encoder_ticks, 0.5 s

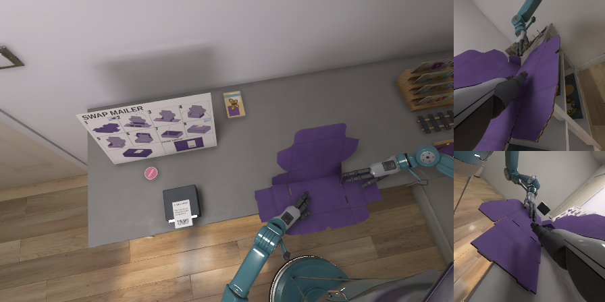R joints 73 68 -73 103 121 -51 -66, 483 -236 798, 4 22 -97, 17 96 23, 29, tips 56 104 75, 27 143 97, 3 152 103. L joints 30 42 -35 125 57 -56 -15, 441 92 762, 13 -23 -96, -44 86 -27, 29, tips 55 -104 74, 27 -143 97, 4 -153 102. Torso joints 183. Base. Camera 386 373 1812, 34 -11 -93, -31 -95 0
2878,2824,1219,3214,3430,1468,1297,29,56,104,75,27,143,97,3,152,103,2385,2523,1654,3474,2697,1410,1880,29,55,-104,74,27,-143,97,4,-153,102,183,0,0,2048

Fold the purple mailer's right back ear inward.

2916,2732,1184,3159,3407,1466,1314,29,56,104,75,28,143,97,4,153,102,2402,2515,1636,3461,2685,1365,1893,14,55,-104,74,27,-142,99,5,-129,121,183,0,0,2048
